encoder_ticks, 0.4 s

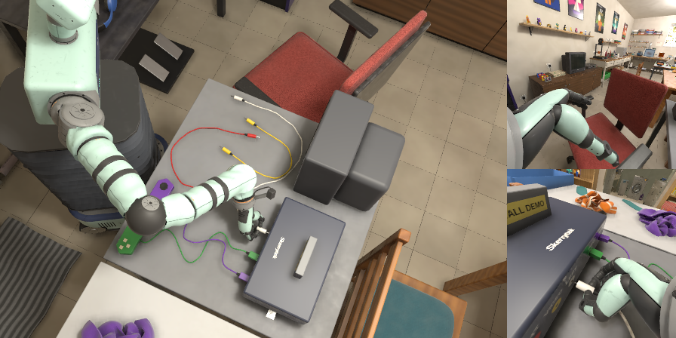R joints 82 84 -92 100 -147 95 -28, 526 -479 33, 52 -8 -85, -53 -81 -25, 1, tips 15 29 90, 15 48 91, 5 37 54. L joints 7 85 18 134 80 -60 113, 480 281 235, 36 -67 -65, -89 -45 -3, 81, tips 13 10 103, 18 -89 104, 3 -89 105. Torso joints 184. Base. Camera 398 -811 1305, 10 38 -92, 99 -13 5
2983,3000,1002,3187,378,3130,1724,1,15,29,90,15,48,91,5,37,54,2131,3016,2253,3573,2955,1368,3338,81,13,10,103,18,-89,104,3,-89,105,184,0,0,2048

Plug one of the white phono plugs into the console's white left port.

2983,2992,1005,3164,384,3123,1712,0,17,41,84,17,37,84,5,37,54,2134,3017,2248,3571,2955,1369,3338,81,13,10,103,18,-89,104,3,-89,105,184,0,0,2048
